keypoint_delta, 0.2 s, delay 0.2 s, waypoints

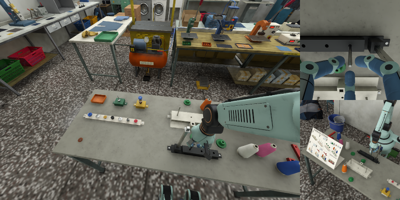R 224 554 197, 0 100 0, -78 0 62, 21, tips 0 -19 147, 16 9 146, -16 9 146. Base. Camera 1483, 0 76 65, 100 0 0

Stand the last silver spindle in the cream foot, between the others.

R500536499503500499497500505t500501500i500500500m500499500 B500500500
